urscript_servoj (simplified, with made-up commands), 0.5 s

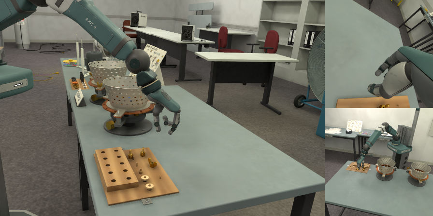R joints -15 52 77 20 1, 712 197 87, -10 -2 -99, 96 25 -11, 12, tips 15 28 124, 15 67 125, 6 43 74. Torso joints 640. Base. Camera 1071 -599 459, -40 86 -32, 90 44 5
servoj([-0.2705, 0.9015, 1.3439, 0.3567, 0.0161])
rq_move(222)
set_thumb([0.015, 0.028, 0.124])
set_index([0.015, 0.067, 0.125])
set_middle([0.006, 0.043, 0.074])
set_torso([0.640])
set_base([0.000, 0.000, 0.0000])

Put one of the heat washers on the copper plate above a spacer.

servoj([-0.0896, 0.9031, 1.4619, 0.1396, -0.0017])
rq_move(221)
set_middle([0.007, 0.044, 0.073])
set_base([0.000, 0.000, 0.0001])
